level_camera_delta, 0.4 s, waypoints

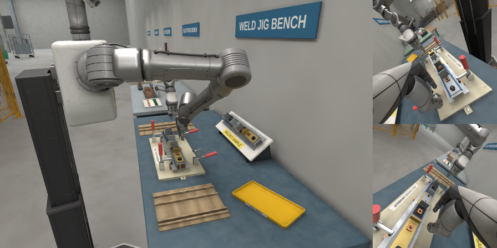R -41 492 1113, -1 100 0, -24 0 97, 18, tips 15 27 134, 17 75 135, 7 47 80, -11 44 71. L -114 492 1439, -1 100 -1, -24 0 97, 18, tips 15 -27 134, 16 -74 136, 7 -47 80, -11 -43 72. Base. Camera 649, -1 36 93, 100 3 0

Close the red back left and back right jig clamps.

R657550488499501499499t500500500i500499500m500500500r500500500 L651551487501500499501t500499500i500500500m500500500r500500500 B500500500
